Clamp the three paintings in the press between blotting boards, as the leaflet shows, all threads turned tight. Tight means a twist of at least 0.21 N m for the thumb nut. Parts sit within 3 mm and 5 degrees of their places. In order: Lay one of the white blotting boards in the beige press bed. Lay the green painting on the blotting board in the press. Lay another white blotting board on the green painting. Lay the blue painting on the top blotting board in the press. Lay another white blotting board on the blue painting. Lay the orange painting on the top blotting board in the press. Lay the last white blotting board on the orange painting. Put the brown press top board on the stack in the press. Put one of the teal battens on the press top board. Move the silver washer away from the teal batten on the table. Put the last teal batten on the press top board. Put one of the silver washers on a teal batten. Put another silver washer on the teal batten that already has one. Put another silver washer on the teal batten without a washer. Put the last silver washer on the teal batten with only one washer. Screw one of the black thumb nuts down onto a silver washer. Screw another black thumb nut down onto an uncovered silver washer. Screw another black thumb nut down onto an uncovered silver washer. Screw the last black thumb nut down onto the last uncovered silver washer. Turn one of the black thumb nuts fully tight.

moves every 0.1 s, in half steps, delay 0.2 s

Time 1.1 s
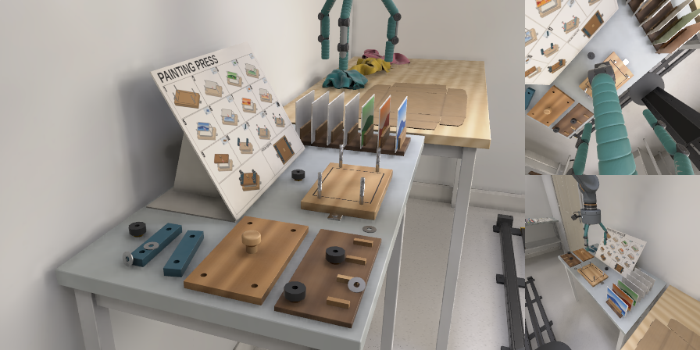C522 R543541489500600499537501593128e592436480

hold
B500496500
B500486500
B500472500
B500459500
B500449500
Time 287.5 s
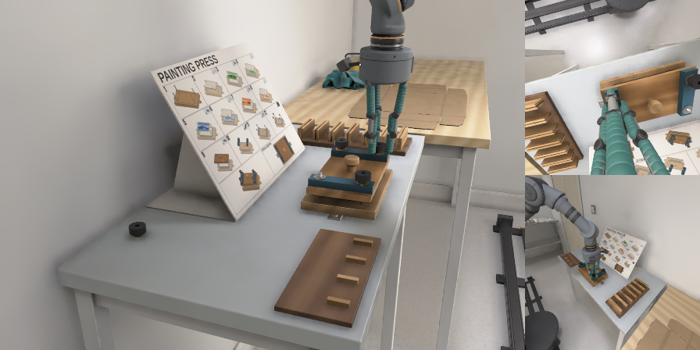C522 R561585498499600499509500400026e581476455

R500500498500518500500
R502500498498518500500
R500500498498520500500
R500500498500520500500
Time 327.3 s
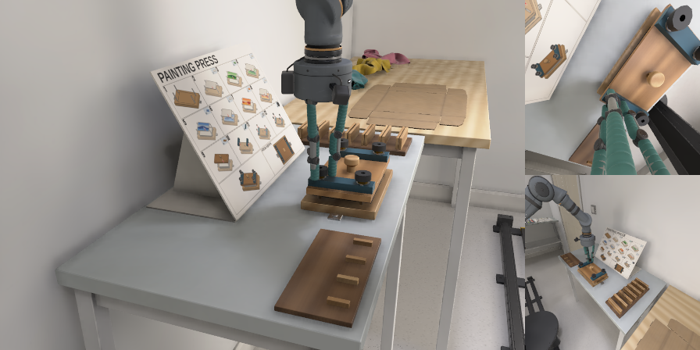C522 R526586466500600499571501570026e563474438

R500500500500602502500
R500500500500584502500
R500500500500566500500
R500500500500556500500
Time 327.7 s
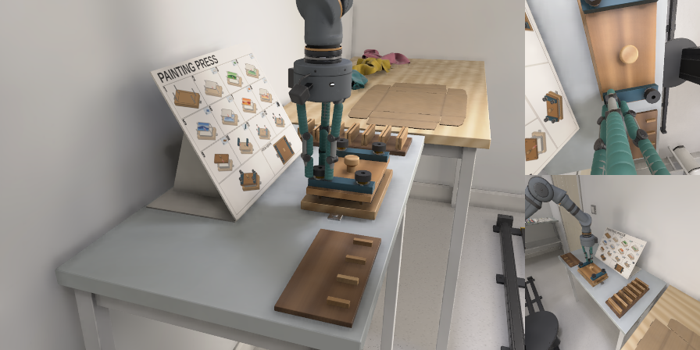C522 R526586465500600499600500502026e562475437

R500500500500554500500
R500500500500554500500
R500500500500554500500
R500500500500554500500
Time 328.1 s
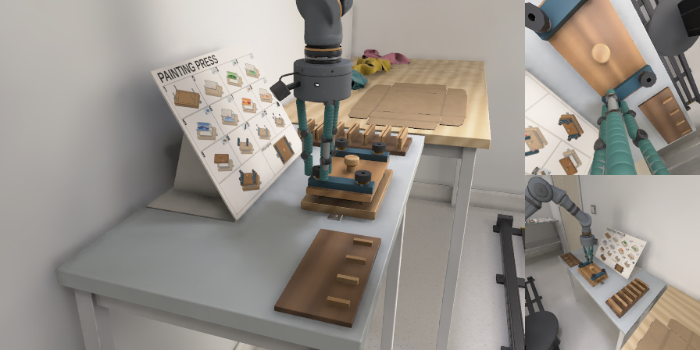C522 R526586465500600499592500461026e562475436

R502500502500552500500
R502500502500540500500
R502500502500528500500
R502500500500522500500
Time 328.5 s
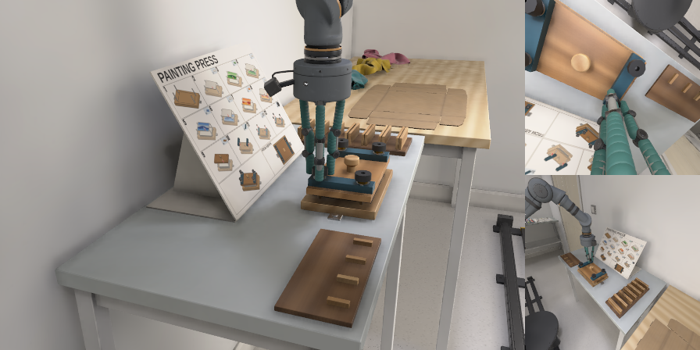C522 R526586465500600499572500431026e561475435

R502500500500520500500
R502500500500520500500
R502500502500520500500
R502500500500520500500
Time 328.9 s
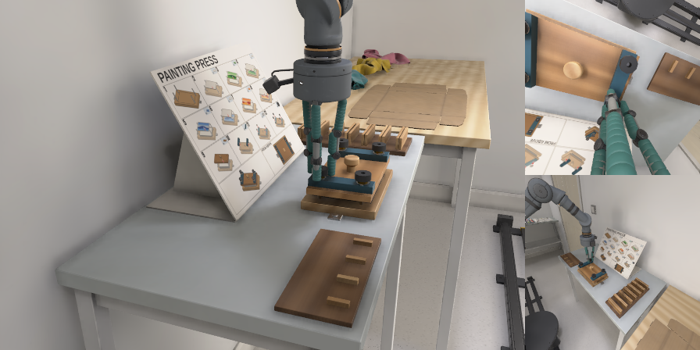C522 R526586465500600499561500421026e561476435

R502500500500520500500
R502500500500520500500
R502500500500520500500
R500500500500494500500
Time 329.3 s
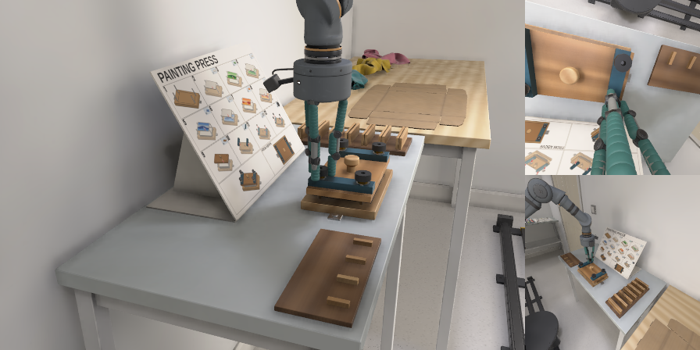C522 R526586466499600499550500413026e561476434

hold
hold
hold
hold
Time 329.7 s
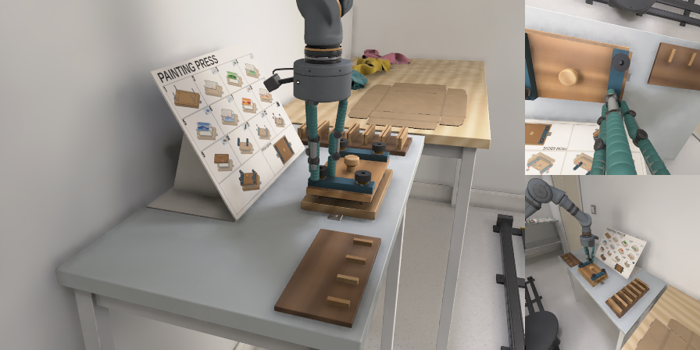C522 R526586466499600499550500413026e561476434

R500500500500496500515
hold
hold
hold
hold
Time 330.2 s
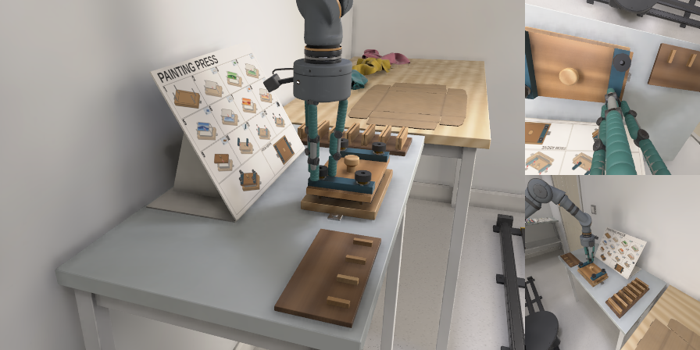C522 R526586466499600499551500414037e561476434

hold
R500490500500490500500
R500470500500472500500
R505460509500448500500
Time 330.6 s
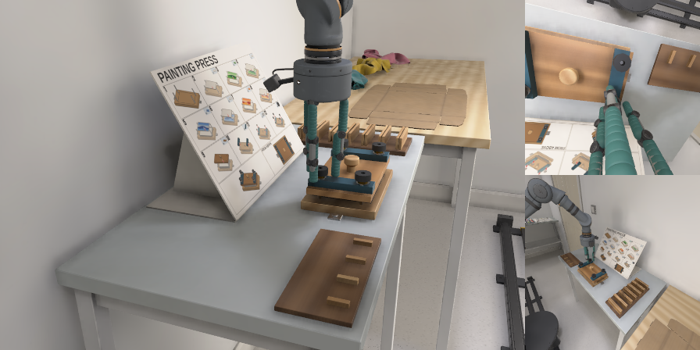C522 R526585466499600499554500416042e562475434

R509462523500428500500
R515474540500414500500
R519486553500408500500
R522492560500406500500
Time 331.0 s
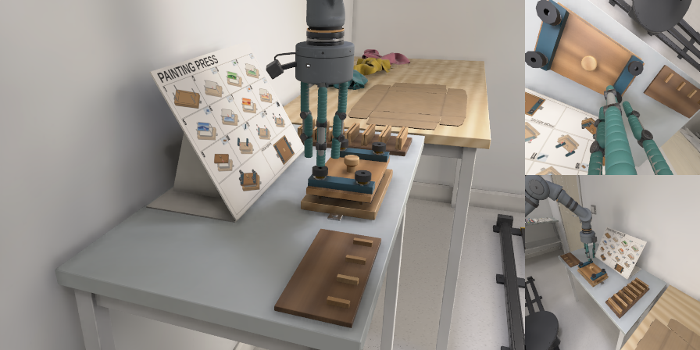C522 R527578469499600500583500444042e564472435

R524494560500404500500
R524496560500404500500
R522498560500404498500
R522500560500404498500
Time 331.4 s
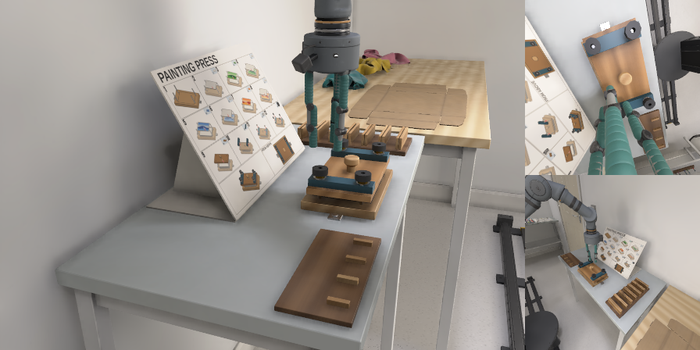C522 R532576481499600500599501510042e569473444

R522502560500404500500
R524506560500404500500
R524506560500404500500
R521508553500410500500
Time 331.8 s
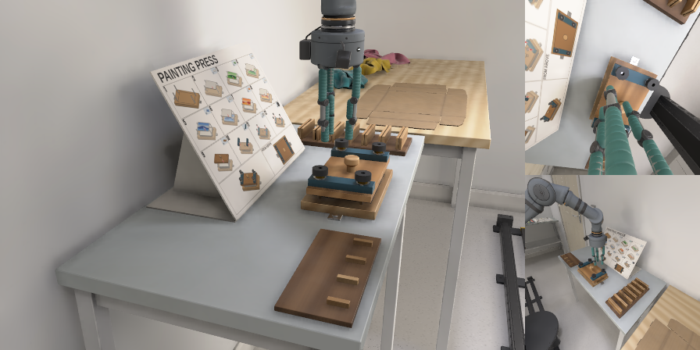C522 R538576496500600500562501579042e573477456

R518510547500420500500
R512516532500436500500
R504526515500452500500
R500532502500462500500
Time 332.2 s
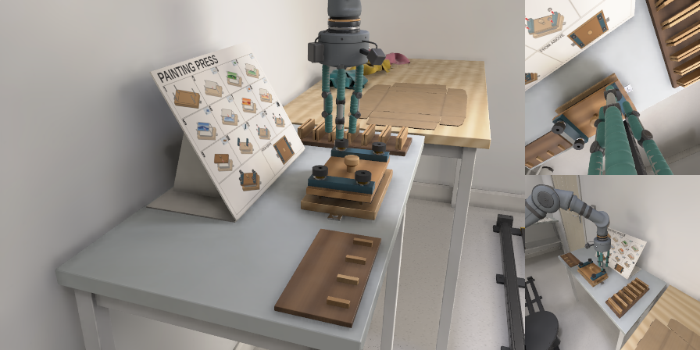C522 R542579505500600499508501600042e576482464

R500532498500466500500
R500524500500476500500
hold
hold
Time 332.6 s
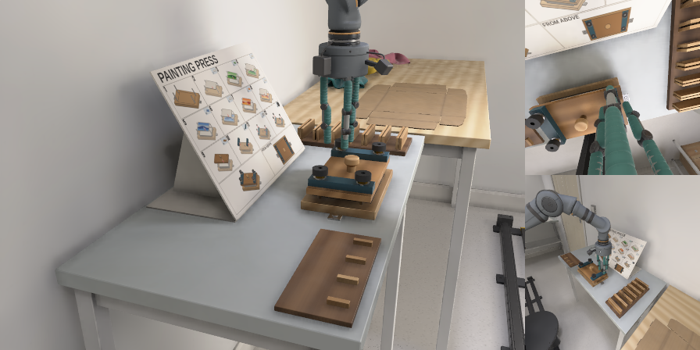C522 R542585506500600499483501599042e575485465

hold
hold
R502502500500542500460
R502502502500586500460
R502500502500606502460
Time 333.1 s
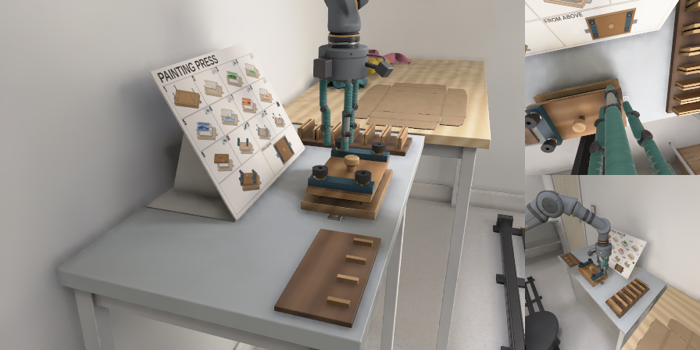C522 R542585506500600499486501599042e575485465

R502500502500606502463
R504500503500606500500
R501498504500606500500
R503498505500606500500
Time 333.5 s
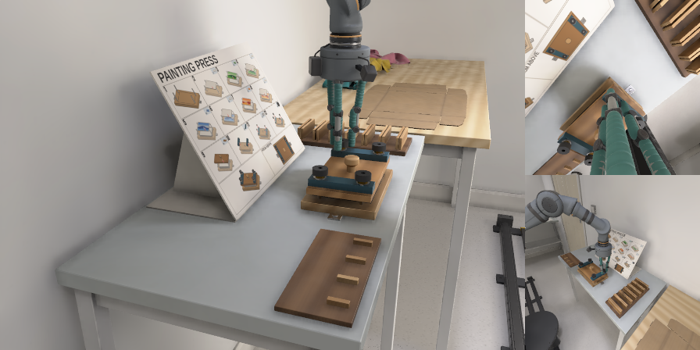C522 R542585506499600498550502586028e575485465

R503498505500606500500
R506498503500606500500
R506498503500602500500
R506498503500584500500
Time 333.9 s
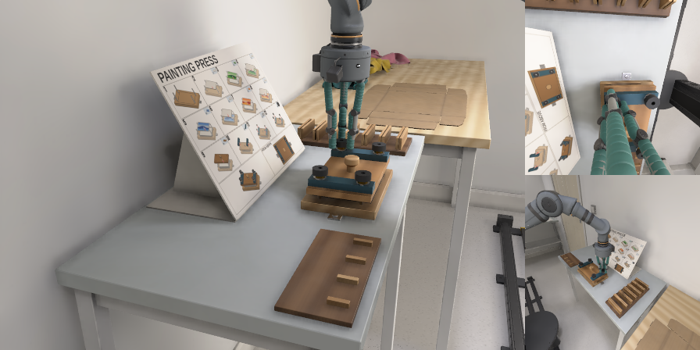C522 R542586506498600499599502516026e574485463

R506498503500564500500
R506498501500554500500
R506498501500552500500
R506498501500552500500
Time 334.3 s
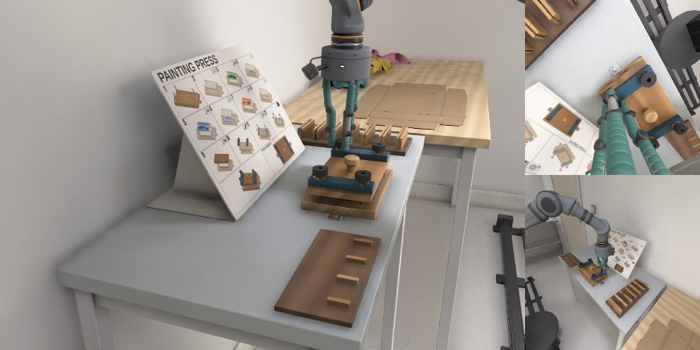C522 R542586506498600499593501464026e573486462

R506498501500552500500
R506498499500552500500
R506498499500552500500
R506498499498552500500
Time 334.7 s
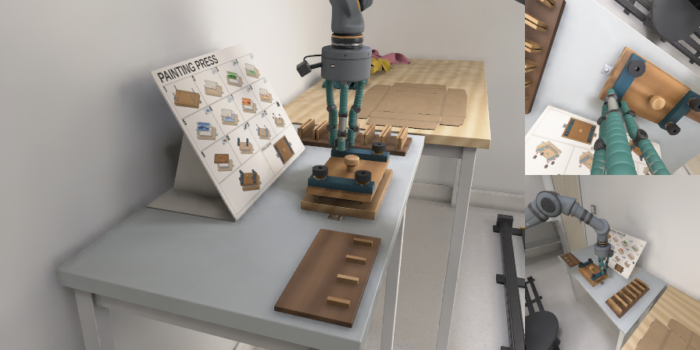C522 R542586506498600500573501432026e573486461

R506498499498552502500
R506498497500554502500
R506498497500554500500
R505498497498554500500
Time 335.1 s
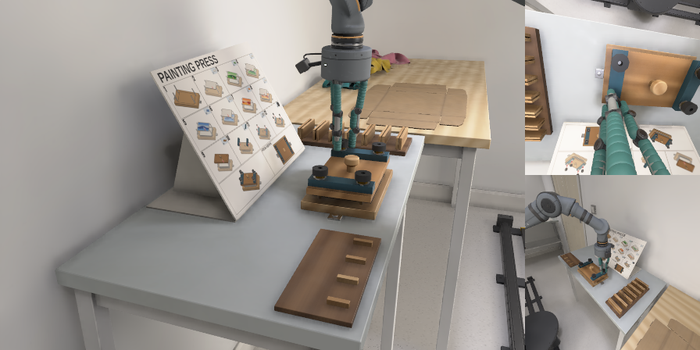C522 R542586505498600500538501407026e572486460

R505498497498550500500
R505498497498538500500
R505498497498528500500
R505498497498522500500
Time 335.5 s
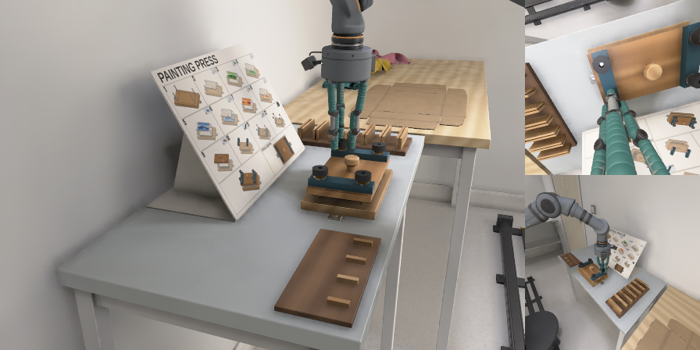C522 R542586505498600500503500400026e572487459

R502498500500492500500
hold
hold
hold
